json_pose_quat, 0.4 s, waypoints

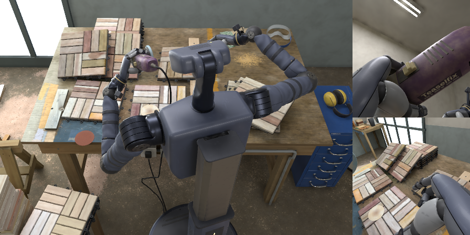R 526 -241 355, -10 70 -71, 98 17 3, 63, tips 15 -6 124, 15 100 125, 6 43 74, -10 40 66, -22 39 60. L 498 76 426, 5 -99 10, -40 -11 -91, 44, tips 18 -7 126, 20 -69 124, 4 -63 124, -12 -67 121, -28 -75 109. Base. Camera -664 339 1380, 63 -22 -75, -32 -95 1
{"right": {"position": [0.526, -0.241, 0.355], "rotation": [0.284, -0.591, -0.711, -0.254], "gripper": 0.063, "thumb": [0.015, -0.006, 0.124], "index": [0.015, 0.100, 0.125], "middle": [0.006, 0.043, 0.074], "ring": [-0.010, 0.040, 0.066], "little": [-0.022, 0.039, 0.060]}, "left": {"position": [0.498, 0.076, 0.426], "rotation": [0.135, 0.158, -0.653, 0.728], "gripper": 0.044, "thumb": [0.018, -0.007, 0.126], "index": [0.020, -0.069, 0.124], "middle": [0.004, -0.063, 0.124], "ring": [-0.012, -0.067, 0.121], "little": [-0.028, -0.075, 0.109]}, "base": [0.000, 0.000, 0.000]}

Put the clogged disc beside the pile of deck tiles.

{"right": {"position": [0.531, -0.186, 0.291], "rotation": [0.251, -0.629, -0.703, -0.218], "little": [-0.021, 0.039, 0.060]}, "left": {"position": [0.497, 0.076, 0.429], "rotation": [0.138, 0.163, -0.655, 0.725], "gripper": 0.028, "thumb": [0.023, -0.035, 0.124], "index": [0.020, -0.060, 0.122], "middle": [0.004, -0.057, 0.122], "ring": [-0.012, -0.065, 0.121], "little": [-0.027, -0.072, 0.109]}}
